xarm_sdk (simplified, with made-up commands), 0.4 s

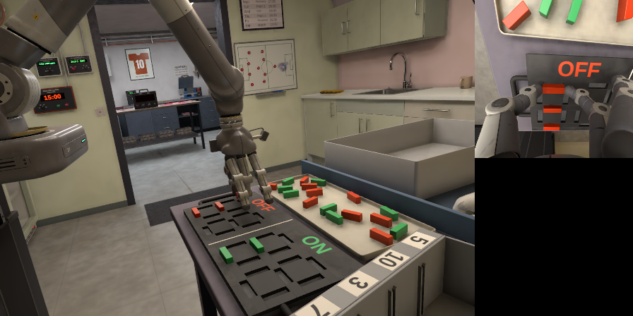R 547 5 47, 0 -4 -100, 15 -99 4, 40, tips 0 -33 176, 30 111 168, 0 30 178, -30 110 168. Camera 398 -765 337, 19 95 -24, 97 -22 -11
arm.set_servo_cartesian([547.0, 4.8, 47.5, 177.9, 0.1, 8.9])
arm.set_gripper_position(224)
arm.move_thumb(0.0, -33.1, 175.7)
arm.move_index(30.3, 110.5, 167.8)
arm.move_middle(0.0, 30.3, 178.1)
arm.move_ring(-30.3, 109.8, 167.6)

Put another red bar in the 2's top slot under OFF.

arm.set_servo_cartesian([547.4, 4.9, 38.4, 177.9, 0.1, 8.8])
arm.set_gripper_position(227)
arm.move_thumb(0.0, -34.2, 175.6)
arm.move_index(30.3, 110.6, 167.8)
arm.move_middle(0.0, 31.3, 178.1)
arm.move_ring(-30.3, 109.9, 167.5)
